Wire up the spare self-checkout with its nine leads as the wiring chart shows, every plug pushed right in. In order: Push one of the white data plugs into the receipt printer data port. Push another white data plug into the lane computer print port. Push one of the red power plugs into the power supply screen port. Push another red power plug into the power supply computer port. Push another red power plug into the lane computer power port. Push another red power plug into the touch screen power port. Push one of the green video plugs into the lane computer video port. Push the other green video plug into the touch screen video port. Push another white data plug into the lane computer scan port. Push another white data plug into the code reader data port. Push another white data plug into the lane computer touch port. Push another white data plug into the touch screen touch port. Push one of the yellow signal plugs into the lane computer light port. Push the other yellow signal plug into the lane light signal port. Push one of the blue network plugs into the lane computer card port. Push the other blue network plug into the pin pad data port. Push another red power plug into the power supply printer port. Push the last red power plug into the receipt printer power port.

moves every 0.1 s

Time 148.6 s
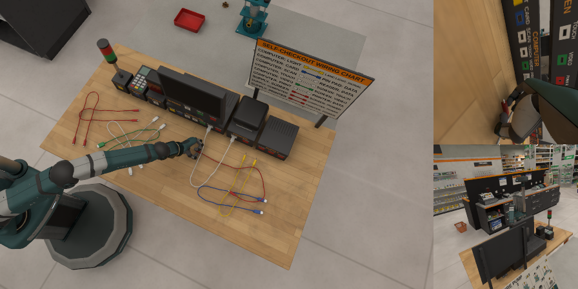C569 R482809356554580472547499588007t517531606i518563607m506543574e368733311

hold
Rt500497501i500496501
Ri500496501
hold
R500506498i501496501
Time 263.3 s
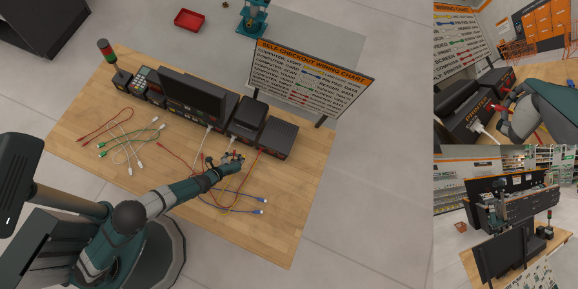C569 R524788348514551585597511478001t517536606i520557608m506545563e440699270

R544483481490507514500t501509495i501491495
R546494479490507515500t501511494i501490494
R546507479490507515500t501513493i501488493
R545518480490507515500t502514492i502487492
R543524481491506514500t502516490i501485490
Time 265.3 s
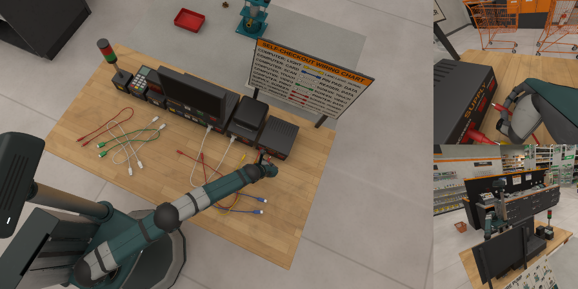C569 R561802342501573568583538458000t517536606i520556608m506545562e461731273

R488489484502501496500
R484489485504500492500
R482492491506499488500t501509496m500500501
R482495497508499486500t501511494i501490494
R482497501508498485500t502512493i501489493
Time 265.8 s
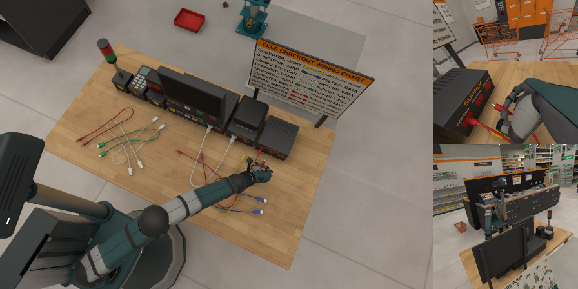C569 R553797337513564576589526462000t517536606i520556608m506545563e455714268

R482497502508498485500t502514492i501487492
R483497502509498485500t502516491i502486491
R483497503509498485500t502517490i502485490
R484497503508498485500
R485497503508498487500t503517490
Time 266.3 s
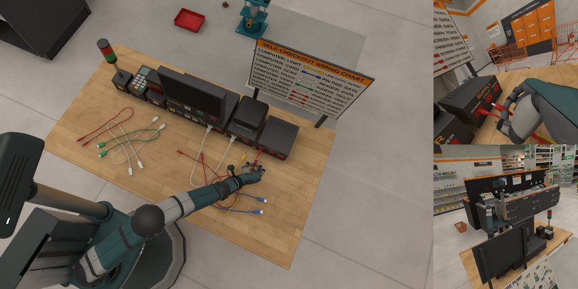C569 R545795338525548584594506468000t517536606i519556608m506545563e451709268

R489498502506499490500
R492499501504499493500
R496499501t502513493i502488493m500500499
R498499501501500499500t501508495i501492495
Rt502507496i501493496
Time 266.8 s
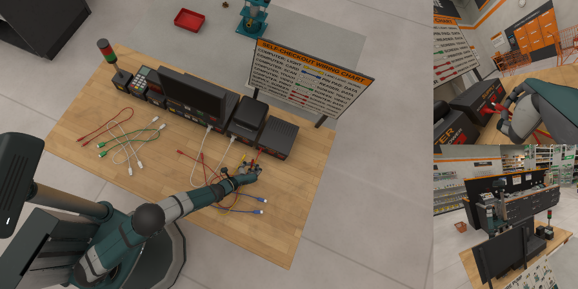C569 R543794339528541587595500469000t517536606i519556607m506545562e451710269

R500500500
hold
hold
B505500501
B517500501
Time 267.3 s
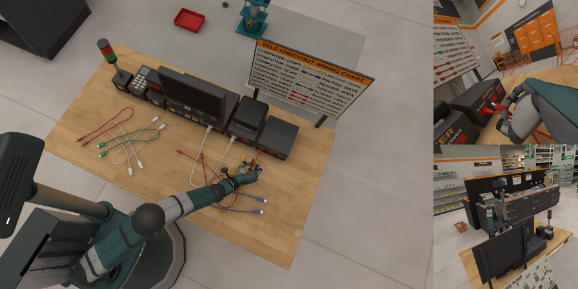C569 R543794338528541587595500469000t517536606i519556608m506545562e451710269

B532500502
B542500502
B543500502
B534500502
B517500502
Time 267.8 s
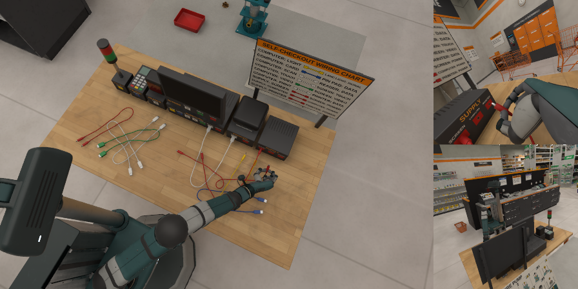C569 R561794331528541587595500470000t518536606i519556608m506545562e468710261

hold
hold
hold
hold
hold
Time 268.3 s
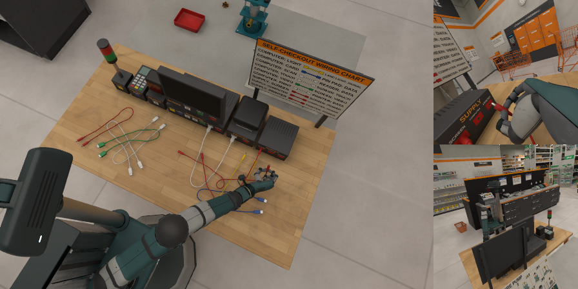C569 R560794331528541587595500470000t518536606i519556608m506545562e469710261

hold
R501501501498500503500
R501502504496499506500
R501503507493499510500
R502504508491499513500
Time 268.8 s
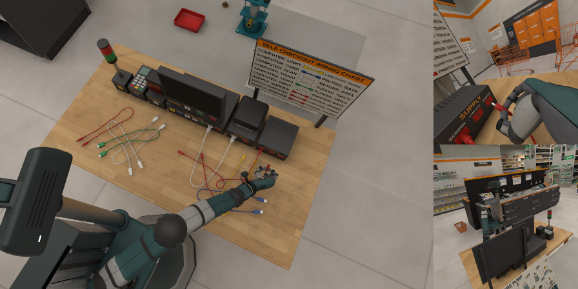C569 R560796333522549584595508470000t518536606i519556608m506545562e468709261

R503505509489498515500t501509495i501492496m500500501
R502505510488498515500t501511494i502491495
R503505511488498516500t501513493i502489494
R503505511488498516500t501514492i502487493
R503505510488498516500t502516490i501486491
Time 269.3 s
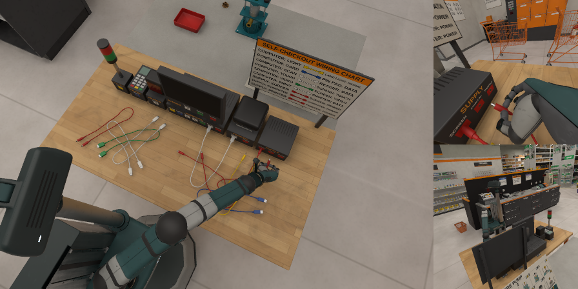C569 R561799338503569572591528470000t517536606i520556608m506545563e469712264

R503506509488498516500t502517489i501484489
R503505509488498515500
R503505509489498514500
R502504507492498511500
R501503505494499507500
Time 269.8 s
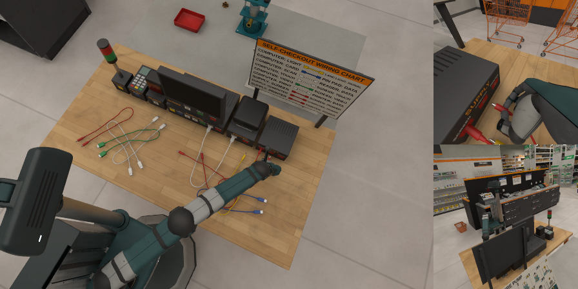C569 R562802342483579559584543466000t516536606i519556608m506545563e474725269

R500501503497499504500
Rt503515491i503486491
Rt503514492i502487492m500500499
Rt502510495i502491495
Rt502508496i502493496
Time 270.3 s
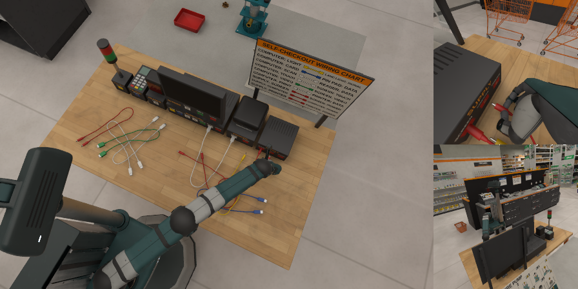C569 R562802343481580557583544466000t517536606i520556608m506545562e475729270

hold
hold
R500498502t501509495i500492495
R500497505501500500500t502510494i501491494
R501497508501500499500
